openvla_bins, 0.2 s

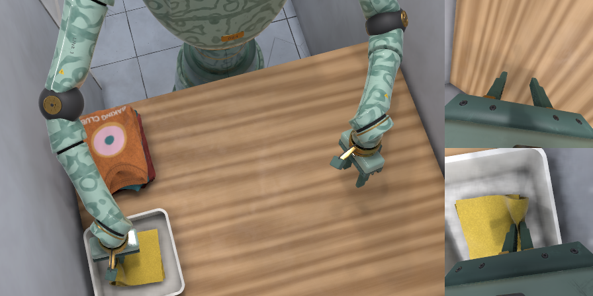R -271 287 1232, -12 55 83, -95 17 -25, 8. L 328 64 1191, 5 57 82, -41 -74 53, 49. Base. Camera 1302, -1 -25 -97

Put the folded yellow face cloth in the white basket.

137 126 128 130 133 127 11 128 128 128 128 128 128 113 128 128 128
